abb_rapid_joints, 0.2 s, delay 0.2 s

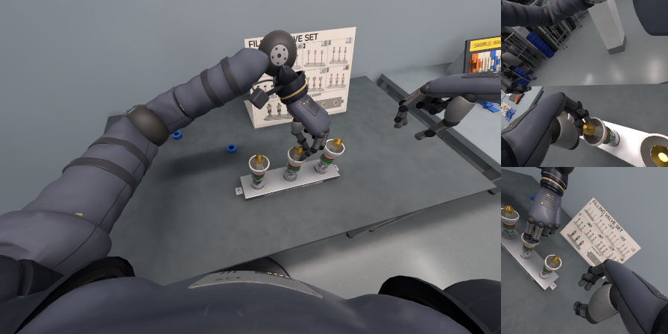R joints 125 88 -99 122 102 -74 5, 419 -333 240, 0 0 -100, 85 52 0, 28, tips 15 25 125, 23 68 126, 6 68 126, -10 40 66, -21 39 59. L joints 76 8 -64 91 99 -84 -37, 414 -114 159, 0 -1 -100, 47 88 -1, 0, tips 4 -53 116, 23 -58 124, 6 -58 125, -11 -43 56, -22 -42 51. Torso joints 685. Base. Camera 121 1 504, 55 3 -83, 6 -100 0
T_ROB_R: MoveAbsJ [125.0,88.3,-99.1,122.4,101.8,-74.2,5.1], vmax, fine, tool0;
T_ROB_R: g_MoveTo 27.7;
T_ROB_R: Set_thumb [14.9,25.5,124.5];
T_ROB_R: Set_index [23.4,68.0,125.7];
T_ROB_R: Set_middle [6.0,68.3,125.6];
T_ROB_R: Set_ring [-9.7,40.2,65.6];
T_ROB_R: Set_little [-21.5,39.5,59.2];
T_ROB_L: MoveAbsJ [76.2,7.6,-64.4,90.6,99.0,-83.6,-37.5], vmax, fine, tool0;
T_ROB_L: g_MoveTo 0.0;
T_ROB_L: Set_thumb [4.0,-53.1,115.5];
T_ROB_L: Set_index [23.3,-58.0,124.2];
T_ROB_L: Set_middle [5.6,-57.8,124.5];
T_ROB_L: Set_ring [-10.5,-42.6,55.9];
T_ROB_L: Set_little [-22.1,-42.0,50.8];
Set_torso [685.3];
Set_base [0.0,0.0,0.0];

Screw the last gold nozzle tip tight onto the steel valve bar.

T_ROB_R: MoveAbsJ [125.1,88.0,-99.0,122.7,101.7,-74.3,5.6], vmax, fine, tool0;
T_ROB_R: g_MoveTo 27.6;
T_ROB_R: Set_thumb [14.4,24.9,124.8];
T_ROB_R: Set_middle [5.9,67.9,125.6];
T_ROB_R: Set_ring [-9.8,40.2,65.2];
T_ROB_R: Set_little [-21.2,39.4,58.6];
T_ROB_L: MoveAbsJ [77.6,7.8,-63.4,90.8,100.0,-85.1,-36.5], vmax, fine, tool0;
T_ROB_L: Set_thumb [17.4,-65.1,111.0];
T_ROB_L: Set_index [20.6,-42.8,118.5];
T_ROB_L: Set_middle [5.4,-41.5,116.9];
T_ROB_L: Set_ring [-10.8,-42.8,55.7];
T_ROB_L: Set_little [-21.6,-42.0,50.7];
Set_base [0.1,0.0,0.1];
